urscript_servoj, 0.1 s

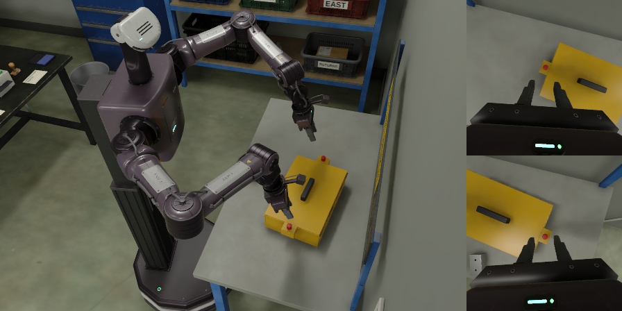R joints 95 50 -100 108 -70 -14 -41, 532 -190 193, 34 5 -94, 14 -99 0, 38. L joints 104 33 -109 90 -67 -5 -36, 605 149 219, 34 -2 -94, -6 -100 0, 38. Torso joints 802. Base. Camera 540 -978 1305, -15 67 -73, 99 14 -7
servoj([1.6552, 0.8722, -1.7368, 1.8868, -1.2252, -0.2498, -0.7223]) # right
rq_move(167) # right
servoj([1.8154, 0.5776, -1.9024, 1.5719, -1.1636, -0.0844, -0.6364]) # left
rq_move(167) # left
set_torso([0.802])
set_base([0.000, 0.000, 0.0000])

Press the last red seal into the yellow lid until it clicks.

servoj([1.6579, 0.8712, -1.7353, 1.8844, -1.2283, -0.2462, -0.7227]) # right
servoj([1.8411, 0.6334, -1.9229, 1.7006, -1.1666, -0.1080, -0.5719]) # left
set_torso([0.800])
set_base([0.000, 0.000, -0.0001])
